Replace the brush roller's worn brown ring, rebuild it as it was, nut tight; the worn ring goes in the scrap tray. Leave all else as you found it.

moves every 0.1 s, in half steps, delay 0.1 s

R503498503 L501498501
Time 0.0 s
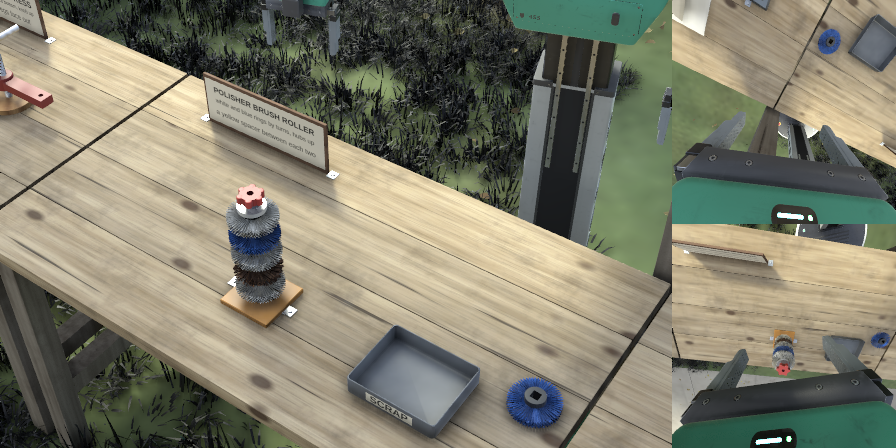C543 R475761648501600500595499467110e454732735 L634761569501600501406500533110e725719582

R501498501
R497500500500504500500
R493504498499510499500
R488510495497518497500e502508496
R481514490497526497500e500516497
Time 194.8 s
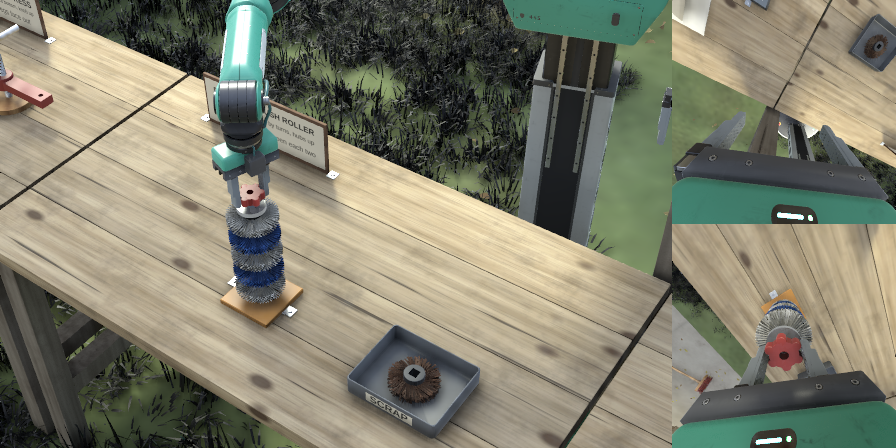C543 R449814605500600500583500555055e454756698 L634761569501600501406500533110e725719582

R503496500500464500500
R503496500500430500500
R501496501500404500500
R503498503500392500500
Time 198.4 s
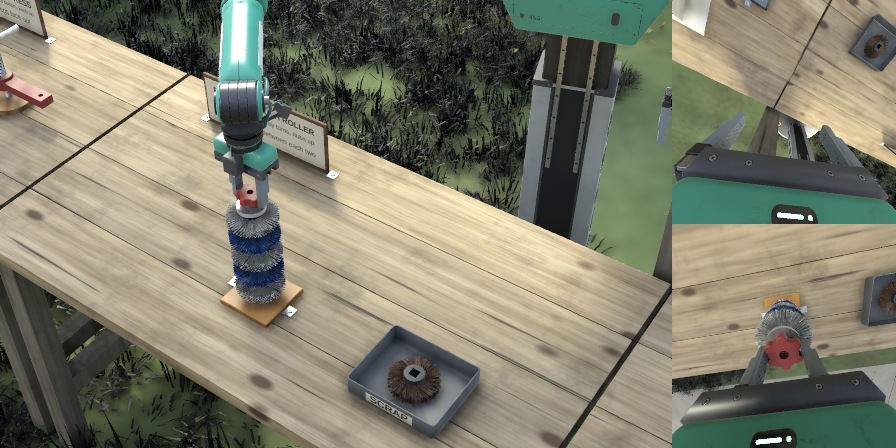C543 R450814604500600500576500435048e452748697 L634761569501600501406500533110e725719582

R501500501500614500500
R501500501500614500500
R501500501500614500500
R501500501500614500500
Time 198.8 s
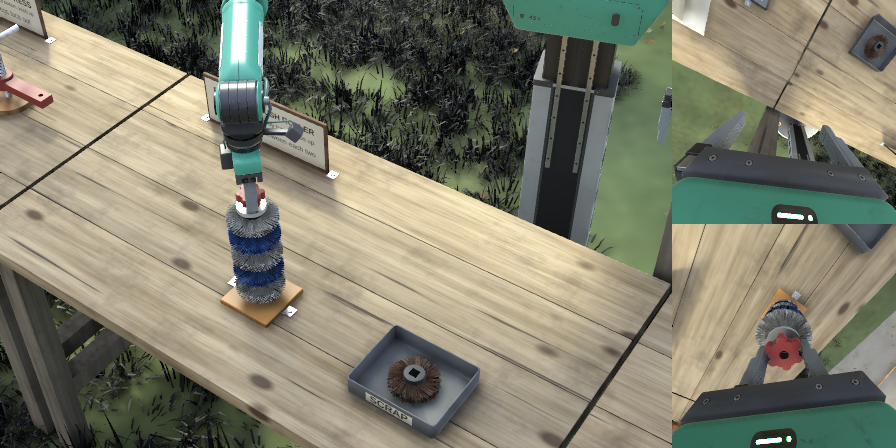C543 R450814604500600500506500400048e452749698 L634761569501600501406500533110e725719582

R501500501500614500500
R501500501500614500500
R501500501500614500500
R501500501500614500500
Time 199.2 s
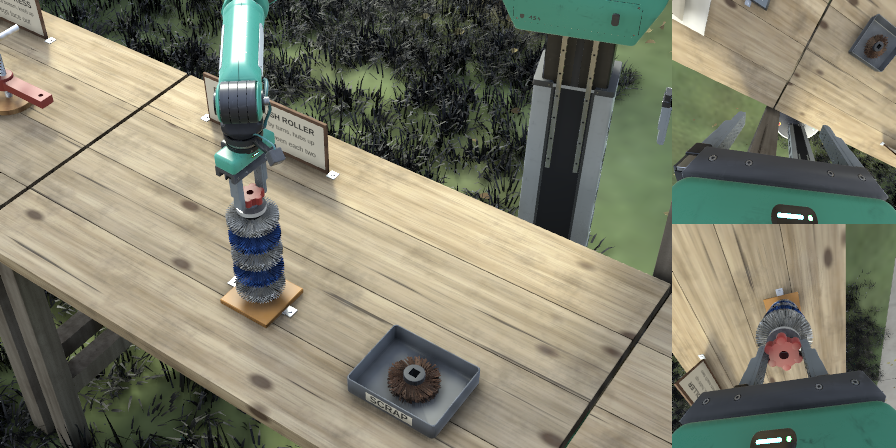C543 R450814604500600500430500429048e452750698 L634761569501600501406500533110e725719582

R501500501501616501500
R503500503501614501500
R503500503500614500500
R503500503500614500500
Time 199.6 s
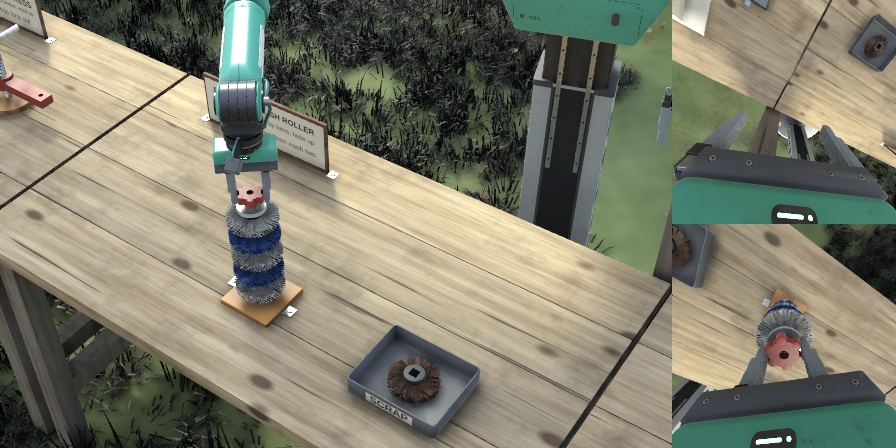C543 R450814604500600500400500504048e453752698 L634761569501600501406500533110e725719582

R503500503500614500500
R503500503500614500500e502504493
R503500503501614501500
R503500503501614501500
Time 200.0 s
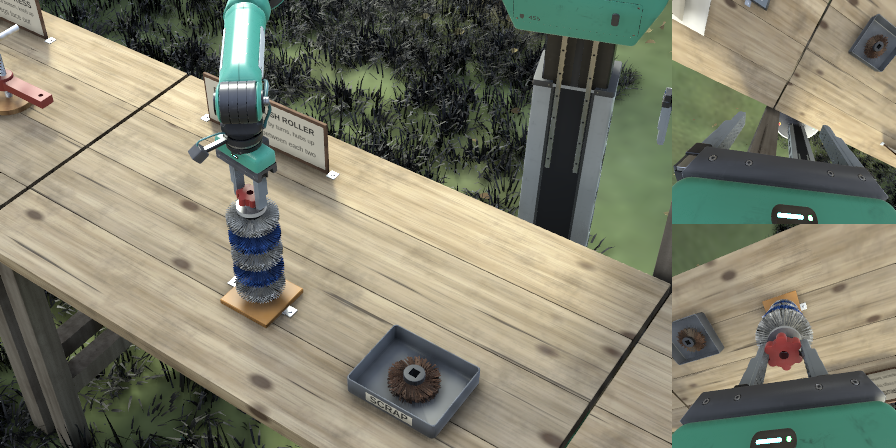C543 R450814604500600500436500576048e453753698 L634761569501600501406500533110e725719582

R503500500500614500500
R503500500500614500500
R503500500500614500500
R501500501500614500500
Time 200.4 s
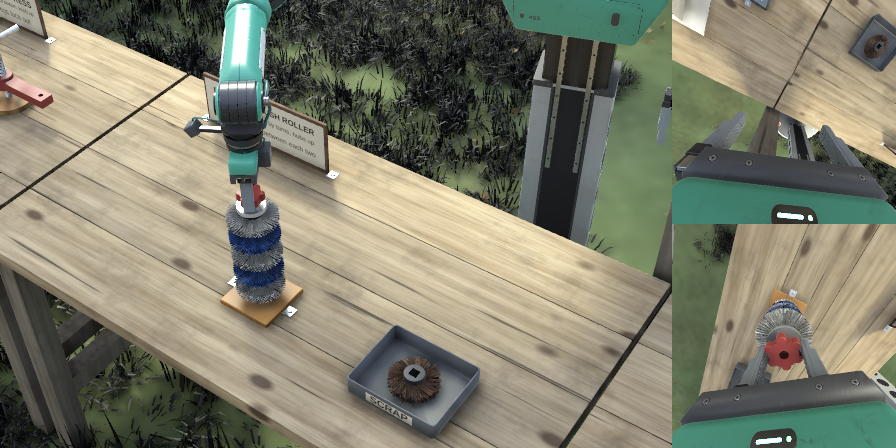C543 R450814604500600500513500599048e453755698 L634761569501600501406500533110e725719582

R501500501500606500500
R503500500500592500500
R503500500500556500500
hold
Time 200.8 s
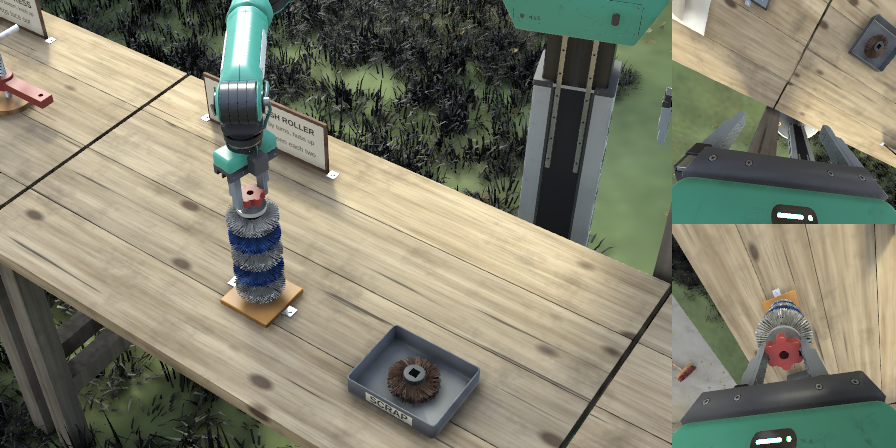C543 R450815604500600500578500563048e454757698 L634761569501600501406500533110e725719582

hold
R503500500500500500500
hold
hold
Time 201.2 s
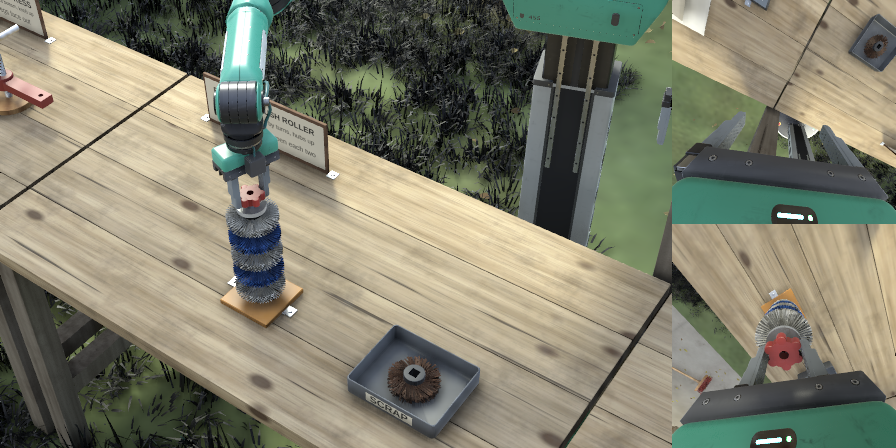C543 R450815604500600500583500555048e454757698 L634761569501600501406500533110e725719582

R503500500500500500512
R503498500500494500500
R501498501500464500500
R501496501500430500500
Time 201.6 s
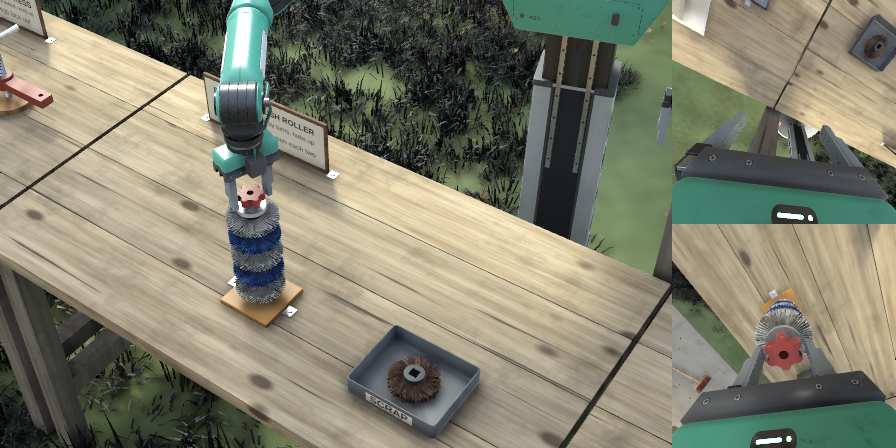C543 R450815604500600500581500559060e454757698 L634761569501600501406500533110e725719582

R503496503500404500500
R503496503500392500500
R503498503500388500500
R501498501500386500500
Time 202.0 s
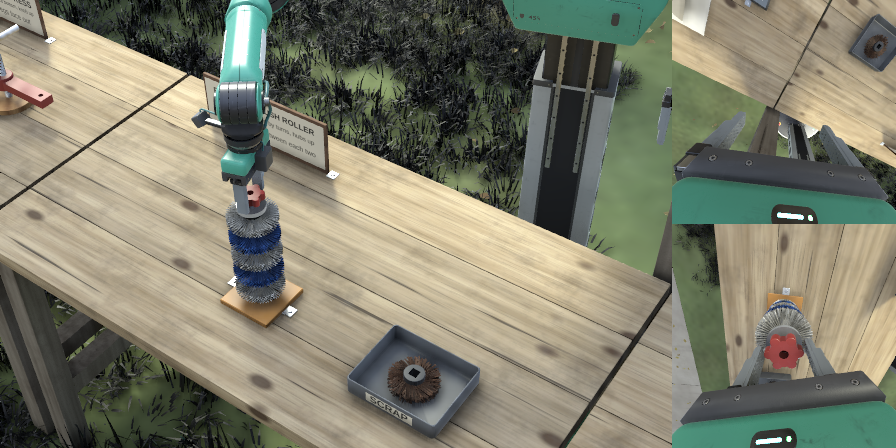C543 R450815604501600500524500597060e454756698 L634761569501600501406500533110e725719582

R501498501500386500500
R501498501500386500500
R501496501499386501500
R503496503500386500500
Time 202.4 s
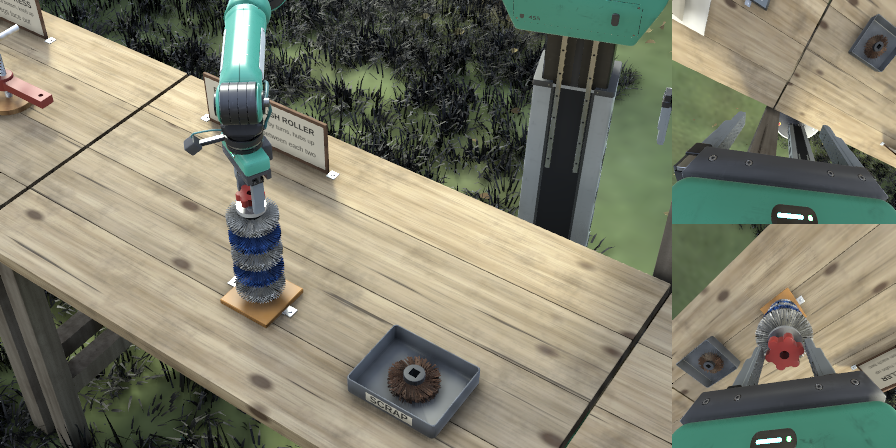C543 R450815604500600500444500583060e453754697 L634761569501600501406500533110e725719582

R503498503500386500500
R501498501500386500500
R501498501500386500500
R501498501500386500500
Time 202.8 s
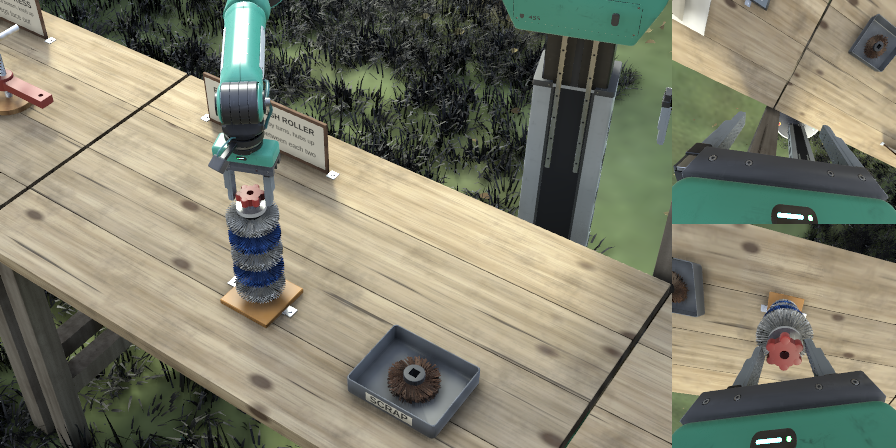C543 R450815604500600500401500515060e453753698 L634761569501600501406500533110e725719582

R503498503500386500500
R503498503500386500500
R501496501500386500500
R501498501500386500500
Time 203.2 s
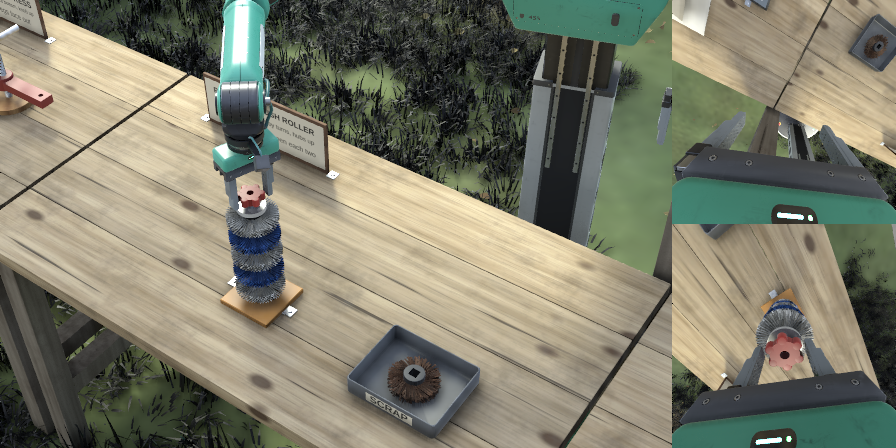C543 R450815605500600500422500437060e452751698 L634761569501600501406500533110e725719582

R503498503501386499500
R503498503501386499500e499492493
R501498501500386500500
R501498501500386500500
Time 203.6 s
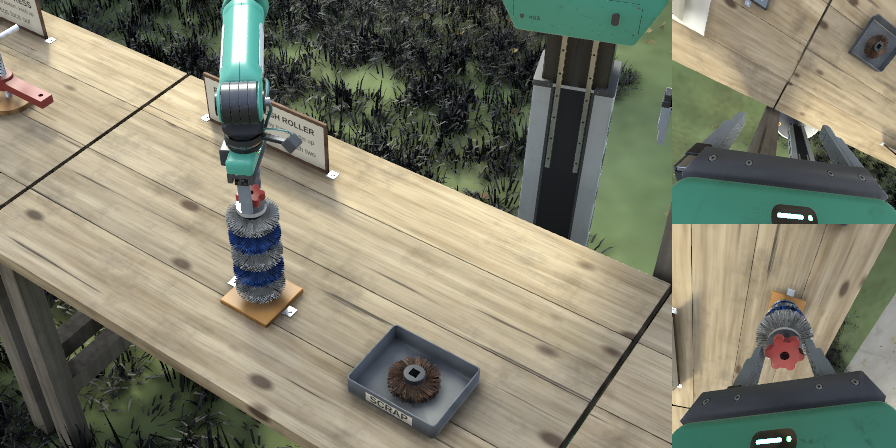C543 R450815605500600500495500400060e452750698 L634761569501600501406500533110e725719582

R503498503500386500500
R501498501500388500500
R501496501500396500500
R501496501500410500500
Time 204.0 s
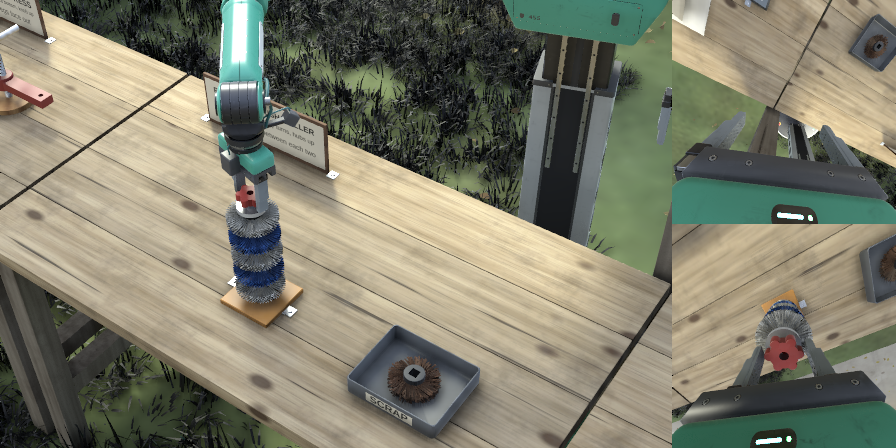C543 R450815605500600500569500428060e452748698 L634761569501600501406500533110e725719582

R503498503500444500500
hold
hold
R501498501500500500500
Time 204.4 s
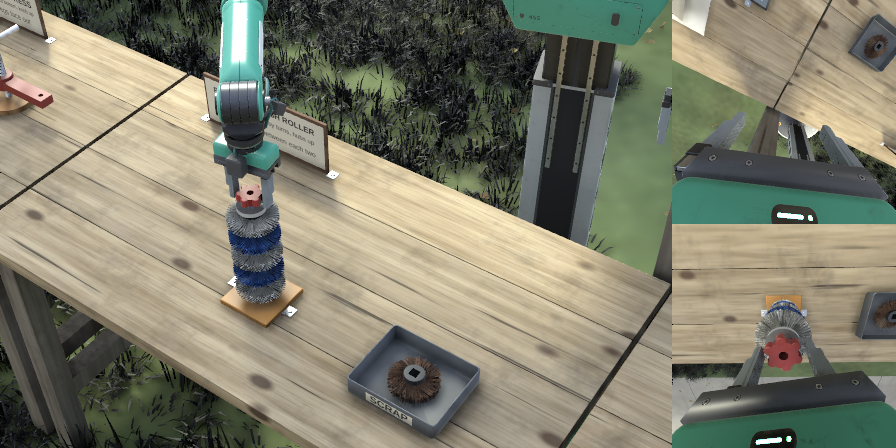C543 R450815605500600500589500455060e452748698 L634761569501600501406500533110e725719582

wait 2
R501498501500500500460
R503500503500506500460
R503500503500536500460
R503500503500570500490
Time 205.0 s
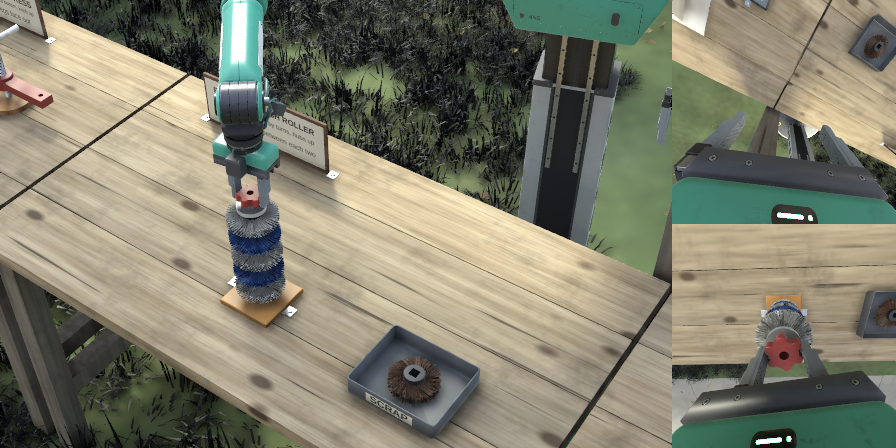C543 R450815605500600500587500451048e452748698 L634761569501600501406500533110e725719582

R503500503500594500490
R503500503500608500490
R503500503500614500500
R503500503500614500500
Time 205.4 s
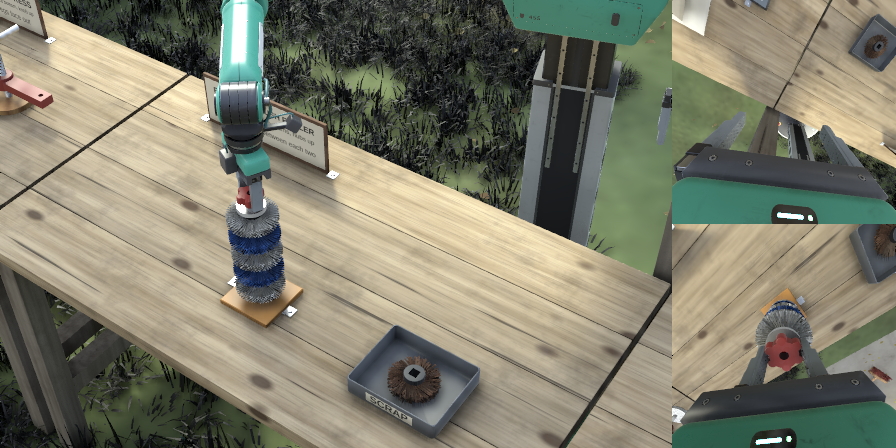C543 R450815604500600500535500406048e452749698 L634761569501600501406500533110e725719582

R503500503500614500500e500502494
R503500503500614500500
R501500504500614500500
R501500504500614500500
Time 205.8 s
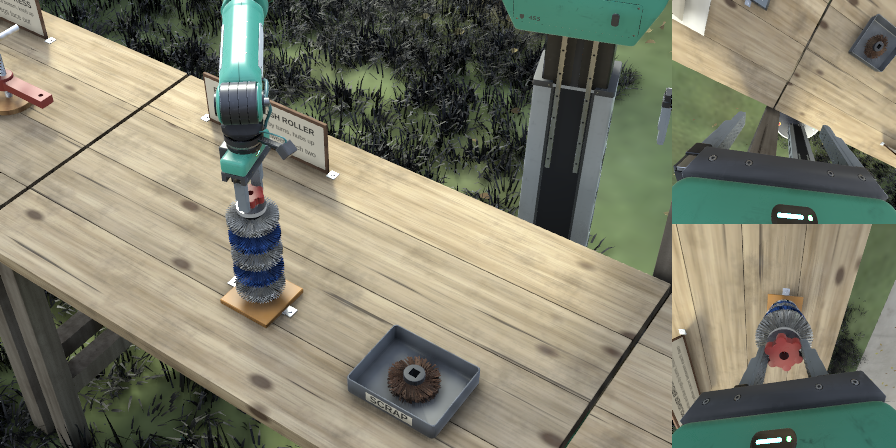C543 R450815604500600500464500407048e452749698 L634761569501600501406500533110e725719582

R501500504500614500500
R501500504500614500500
R501500504501616501500
R501500504501616501500
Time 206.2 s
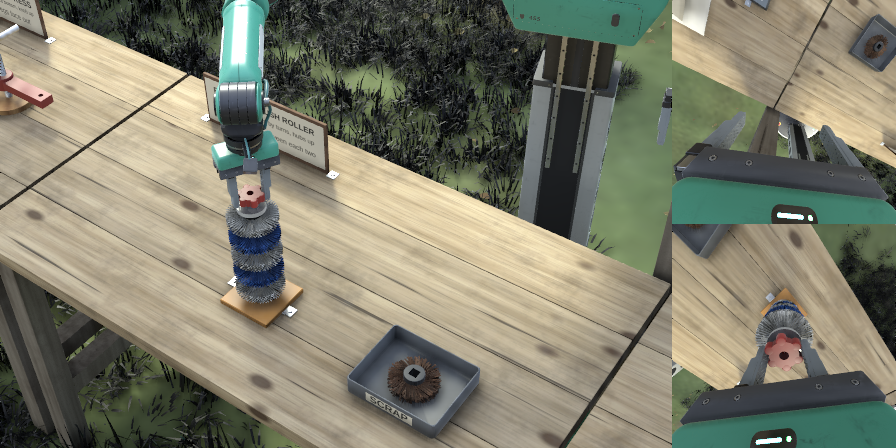C543 R450815604500600500404500473048e452751698 L634761569501600501406500533110e725719582

R501500504501614501500
R501500504501614501500
R501500504501614501500
R501500504501614501500
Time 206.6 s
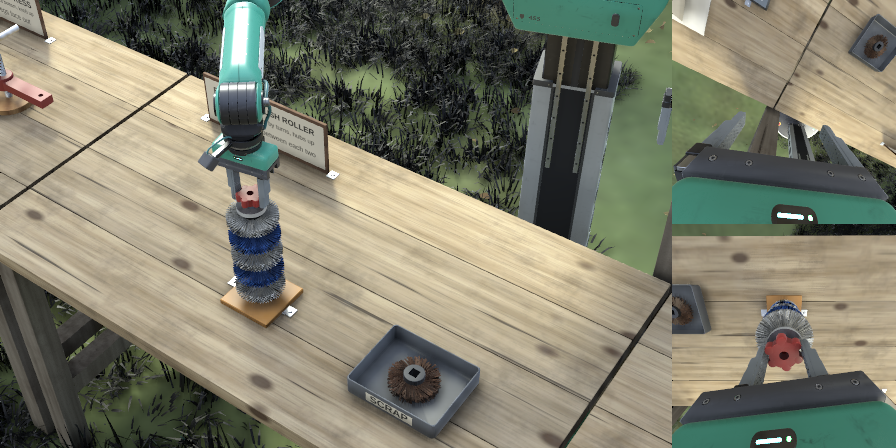C543 R450815604500600500415500553048e453753698 L634761569501600501406500533110e725719582

R501500504501614501500
R501500504500614500500
R501500504500614500500
R503500503500614500500
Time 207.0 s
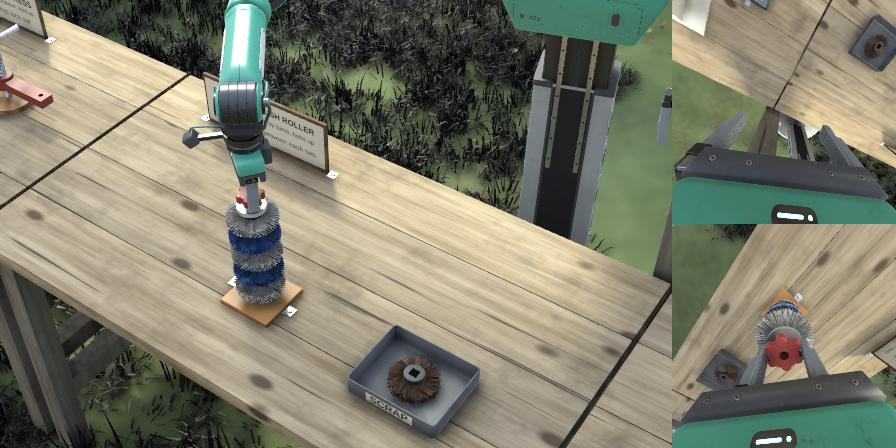C543 R449815604500600500482500598048e453754698 L634761569501600501406500533110e725719582

R503500503500616500500
R503500503500614500500
R503500503500606500500e503506494
R501500501500592500500
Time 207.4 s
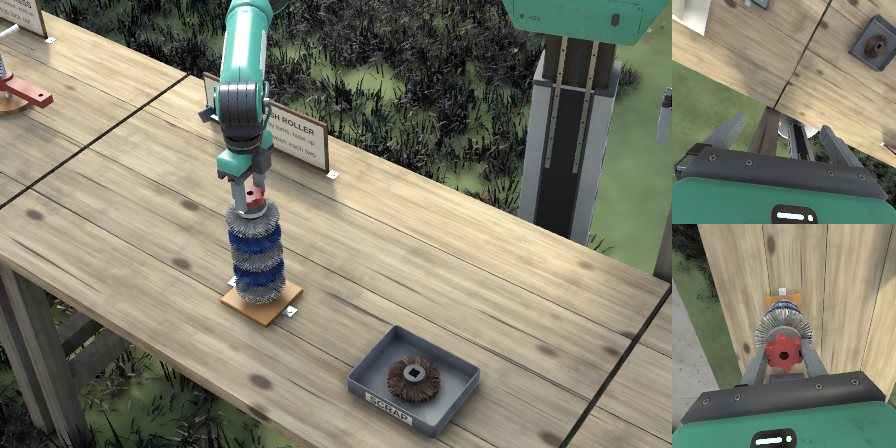C543 R449815605500600500560500580048e454757698 L634761569501600501406500533110e725719582

R501500501500558500500
hold
hold
hold
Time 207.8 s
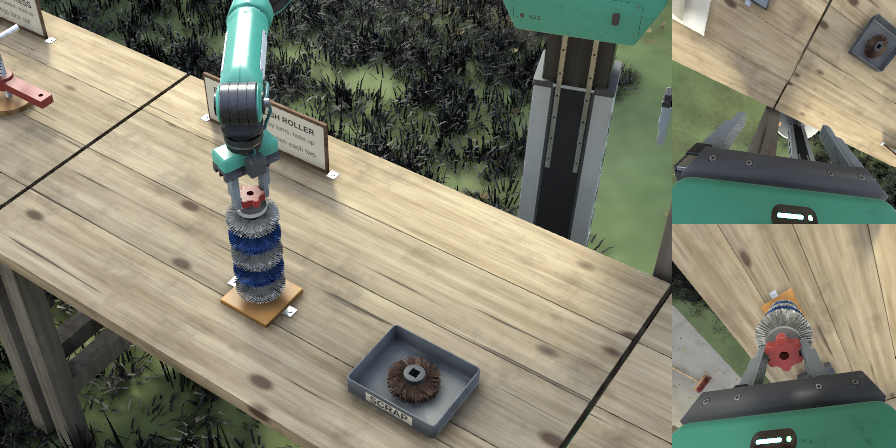C543 R450815605500600500583500556048e454757698 L634761569501600501406500533110e725719582

R501498501500502500512
R501498501500498500500
R501498501500480500500
R501496501500456500500
R503496503500424500500
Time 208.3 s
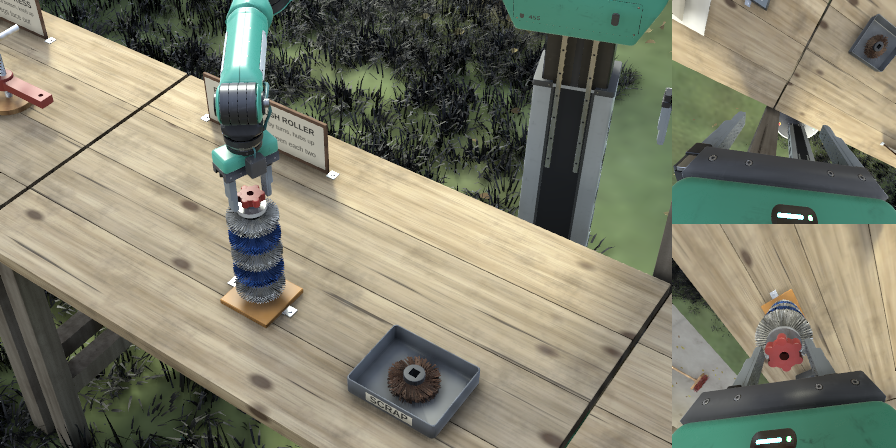C543 R449815605500600500579500561060e454757698 L634761569501600501406500533110e725719582

R503496503500400500500
R503498503500388500500
R503498500500386500500
R503498500500386500500
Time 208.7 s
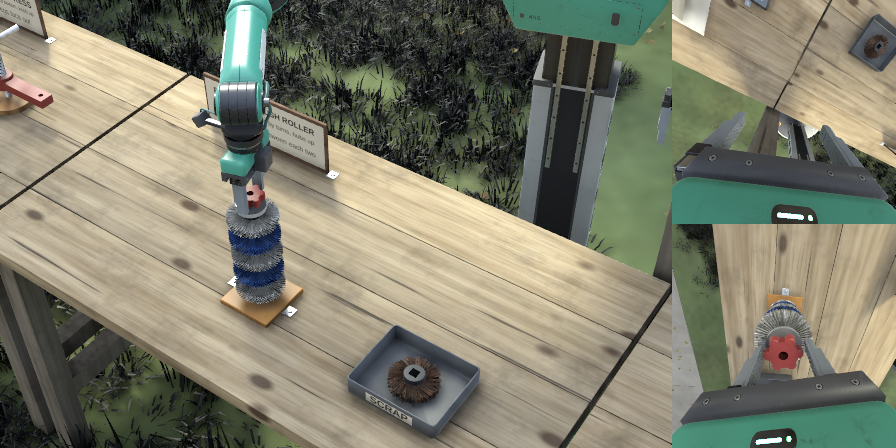C543 R450815605500600500525500597060e454755698 L634761569501600501406500533110e725719582

R501498501500386500500
R501496501500386500500
R503496503500390500500
R503498503500406500500
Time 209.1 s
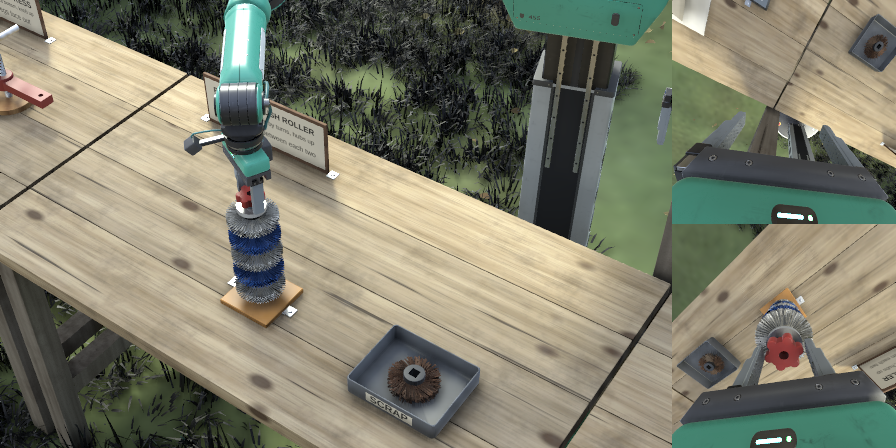C543 R450815605500600500454500589060e453754698 L634761569501600501406500533110e725719582

R503498503500428500500
R501498501500458500500
R501498501
hold
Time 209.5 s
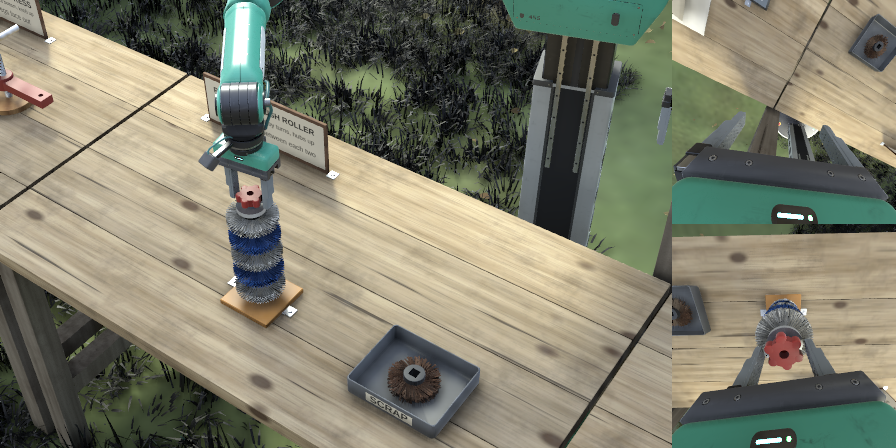C543 R450815605500600500410500544060e453753698 L634761569501600501406500533110e725719582

hold
R501496501500500500460
R501496501500500500460
R503498503500500500460
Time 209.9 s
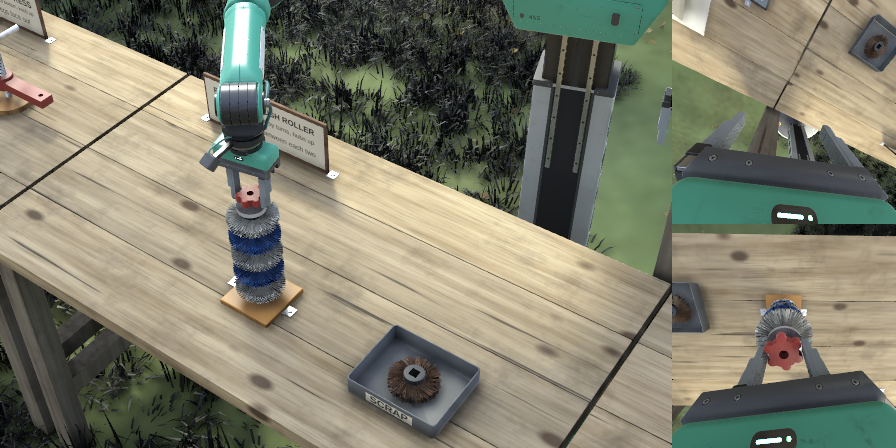C543 R450815605500600501410500543050e453753698 L634761569501600501406500533110e725719582

R503498503500500500490
R503498503500510500490
R503498503499524501490
R503498503499536501500
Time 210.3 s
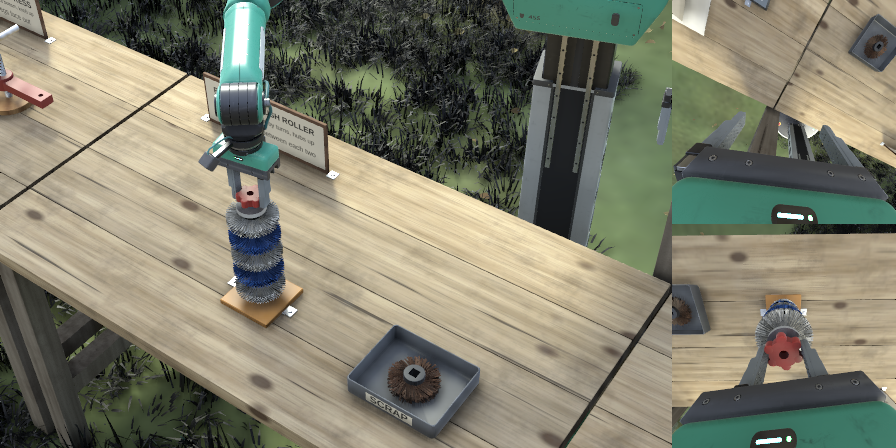C543 R450815605500600501412500547048e453753698 L634761569501600501406500533110e725718582

R501498501500542500500
R501498501500538500500
R501498501500528500500
R501498501500520500500
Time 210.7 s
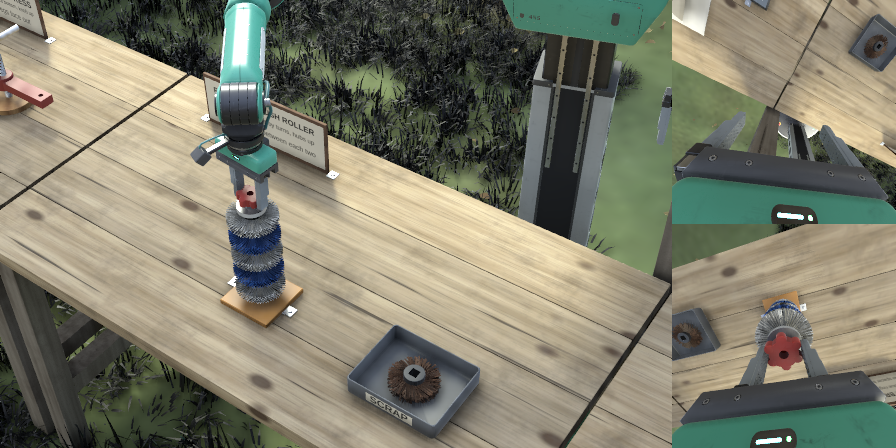C543 R450815605500600500426500567048e453753698 L634761569501600501406500533110e725719582

R501498501500516500500
R501498501500516500500
R503498503500518500500
R503498503500518500500
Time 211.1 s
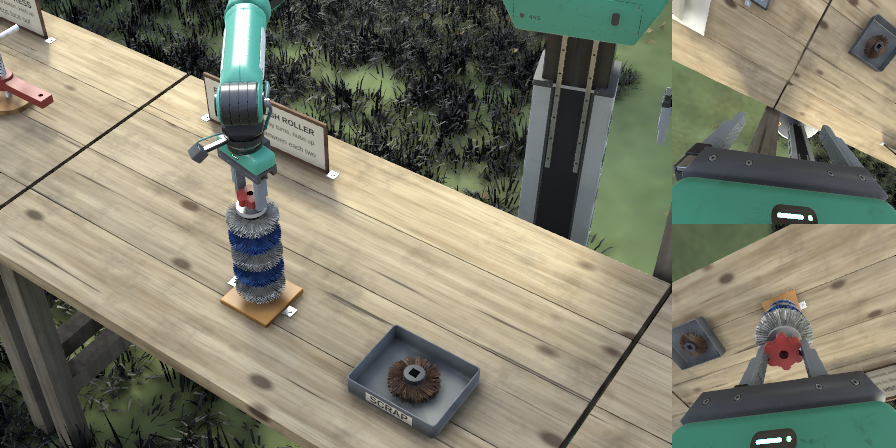C543 R450815605500600500433500574048e453754698 L634761569501600501406500533110e725719582

R501498501500516500500
R501498501500516500500
R501498501500516500500
R501498501500518500500
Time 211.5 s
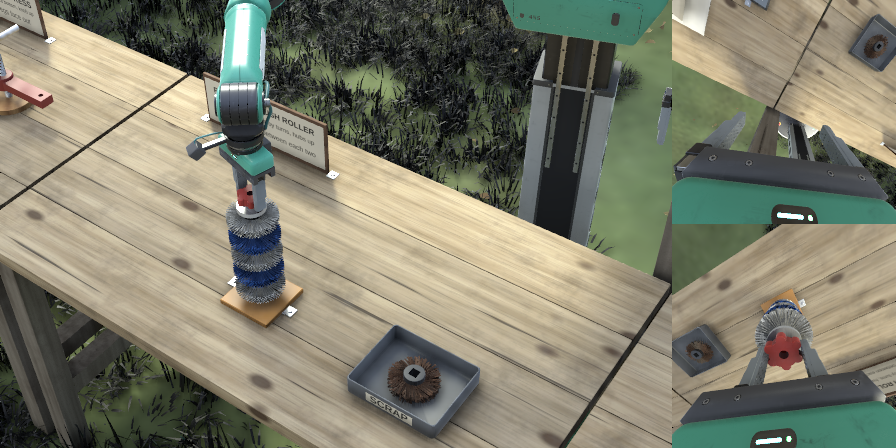C543 R450815605500600500440500580048e453754698 L634761569501600501406500533110e725719582

R501498501499518501500
R501498501499516501500
R501498501500516500500
R501498501500518500500
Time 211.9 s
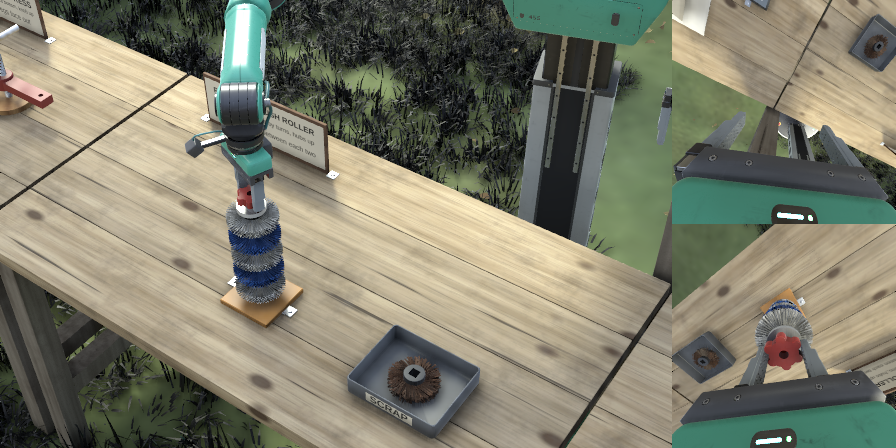C543 R450815605500600500448500585048e453754698 L634761569501600501406500533110e725719582

R501498501500518500500
R501498501500516500500
R501498501500516500500
R501498501500524500500
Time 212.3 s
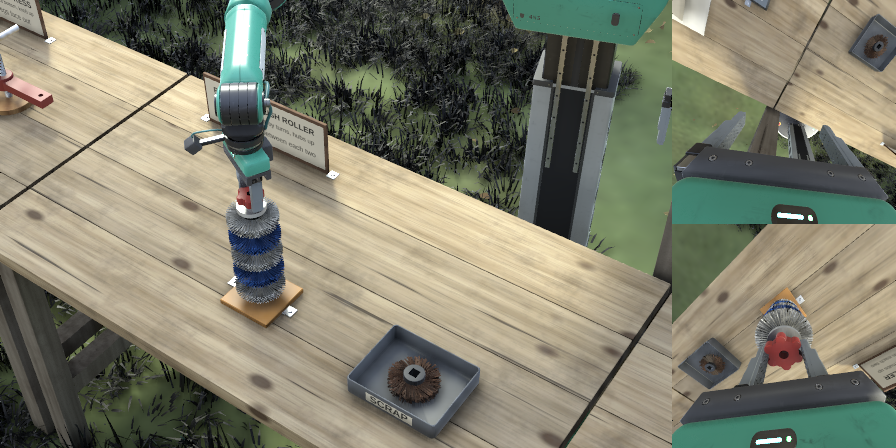C543 R450815605500600500456500590048e453754698 L634761569501600501406500533110e725719582

R501498501500534500500
R501498501499540501500
R503498503499544501500
R501498504500544500500
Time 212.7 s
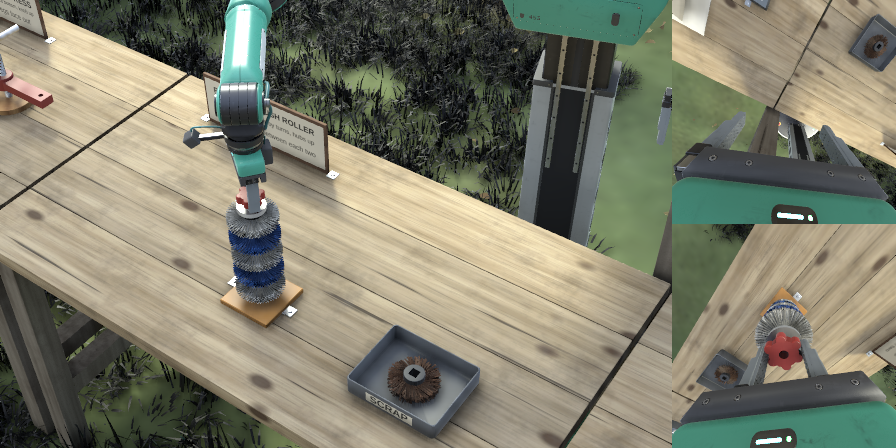C543 R450815605500600500477500597048e453755698 L634761569501600501406500533110e725719582

R500498503500544500500
R500498503500490500490
R497498503499474501490
R494498500499488501490
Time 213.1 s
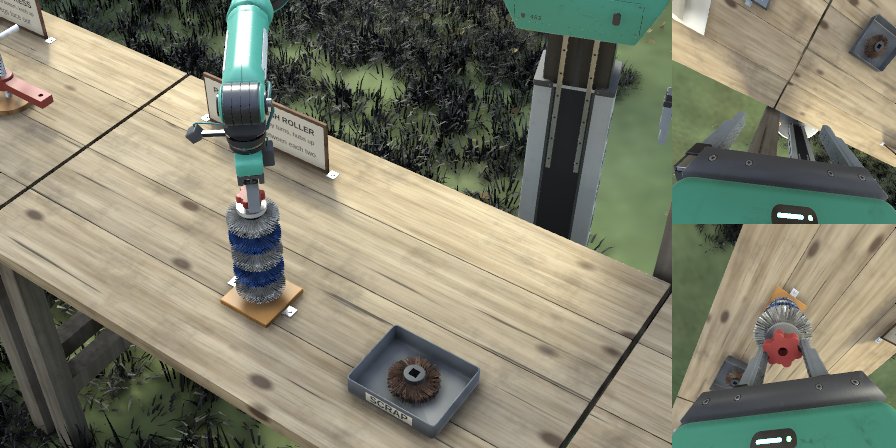C543 R451815605501600501488499599049e454755698 L634761569501600501406500533110e725719582

R496498501499500501490
R496498501499500501490
R501498501500500500500
hold
hold
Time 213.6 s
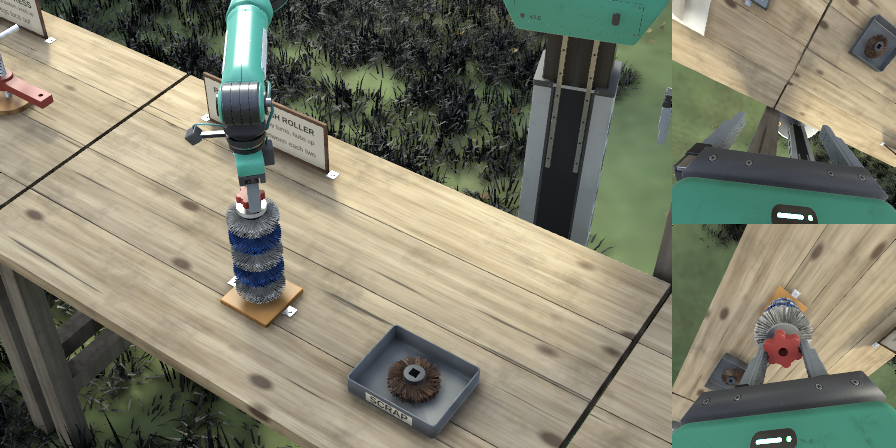C543 R451815605501600500483500598047e454755698 L634761569501600501406500533110e725719582

hold
hold
R501498501
hold
hold
R501498501500500500533
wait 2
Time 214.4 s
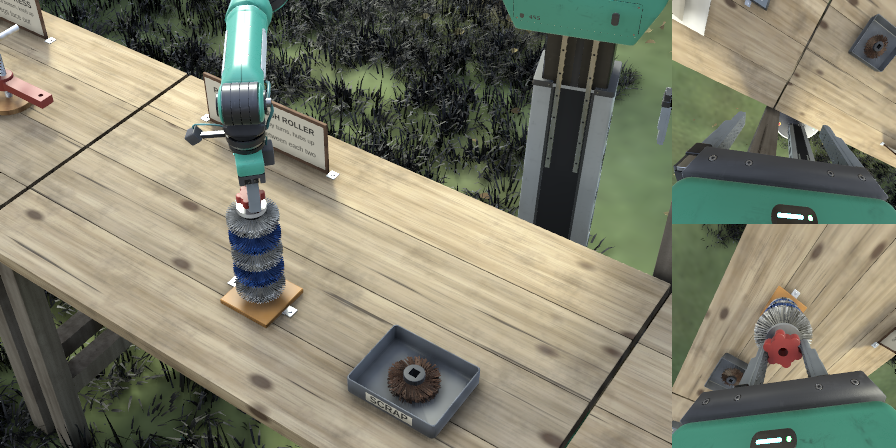C543 R451815605501600501483500599052e454755698 L634761569501600501406500533110e725719582

hold
R503496503
R500480503499500501500
R497460503
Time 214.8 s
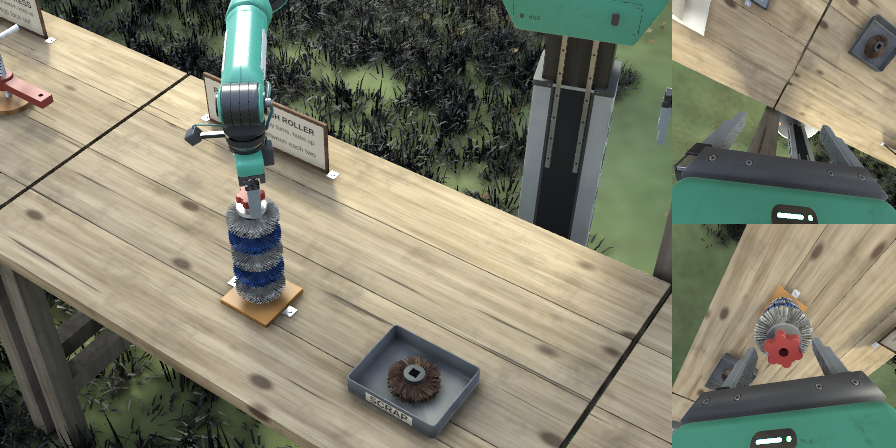C543 R451815605501600501483500598080e454755698 L634761569501600501406500533110e725719582

R498430504
R507408507
R523404522
R536414537
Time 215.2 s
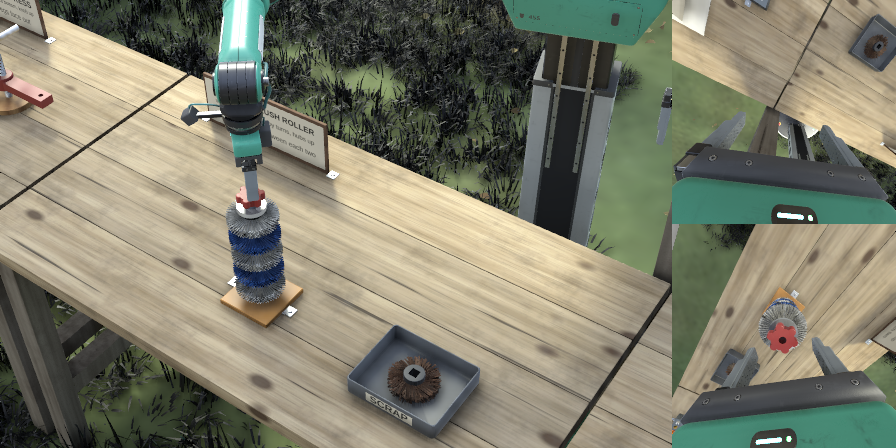C543 R450802605500600500483500599080e452751699 L634761569501600501406500533110e725718582

R537436542
R529458533
R519480518
hold
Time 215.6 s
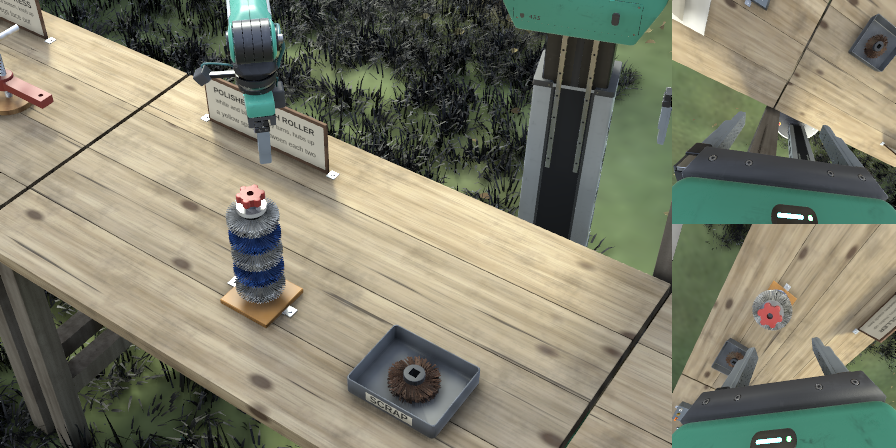C543 R457789611500600500483500599080e451746705 L634761569501600501406500533110e725719582

R503498500
hold
hold
hold
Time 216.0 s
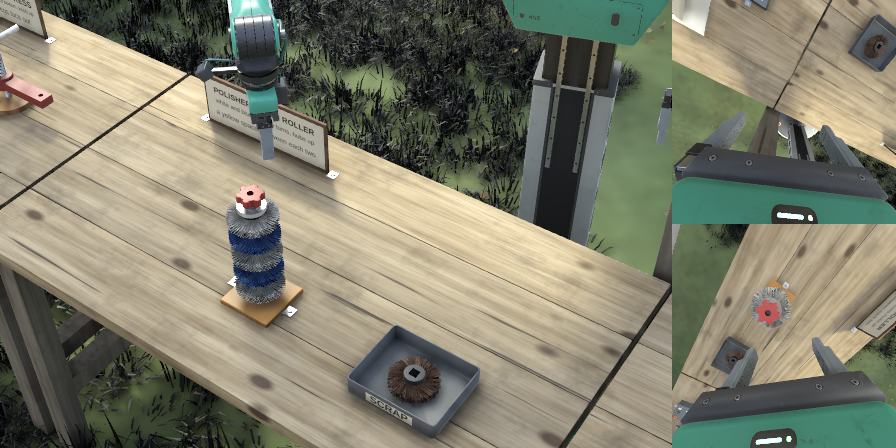C543 R458788612501600500483500599080e451745705 L634761569501600501406500533110e725719582

hold
hold
R501498501
hold
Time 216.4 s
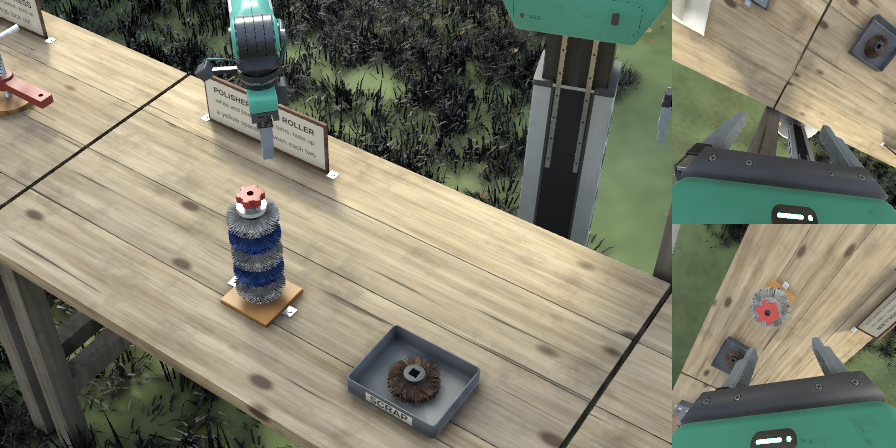C543 R458788613501600500483500599080e451745705 L634761569501600501406500533110e725719582

hold
hold
hold
hold
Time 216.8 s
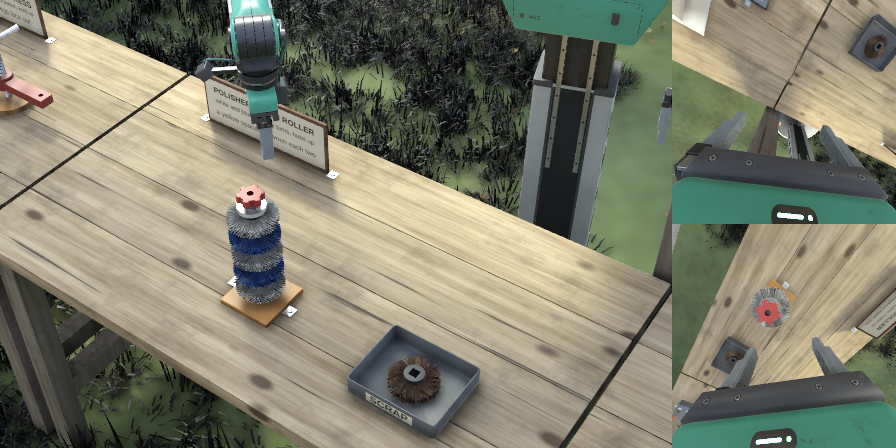C543 R458788613501600500483500599080e451745705 L634761569501600501406500533110e725719582

hold
hold
hold
hold
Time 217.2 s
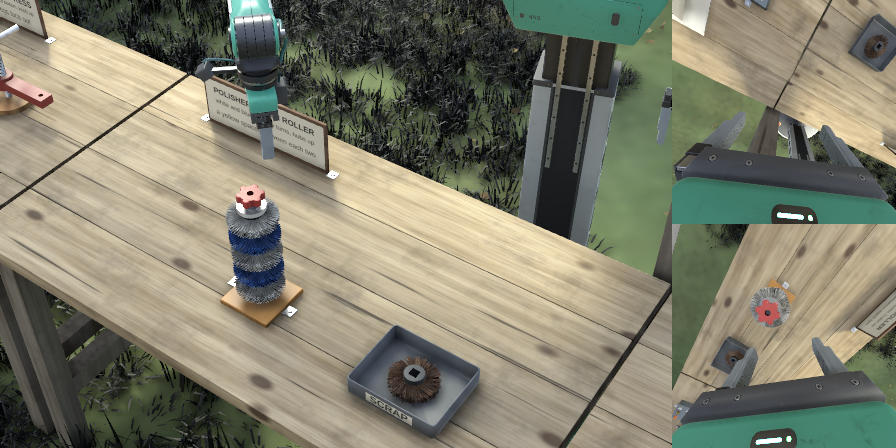C543 R458788613501600500483500599080e451745705 L634761569501600501406500533110e725719582

done
